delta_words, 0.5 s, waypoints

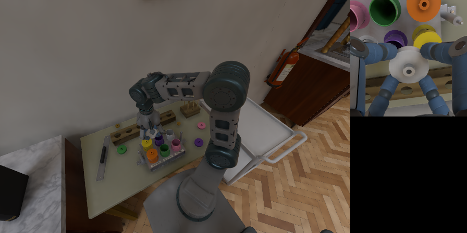R -119 566 385, 0 100 0, -90 0 45, 50, tips 0 -34 157, 35 0 157, 0 35 157, -34 0 158. Base. Camera 751, 0 76 65, 100 0 0

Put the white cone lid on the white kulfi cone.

R right 86 down 24 away 50 ccw 10 close 15t500508497i488500496m500487496r513500495 B500500500
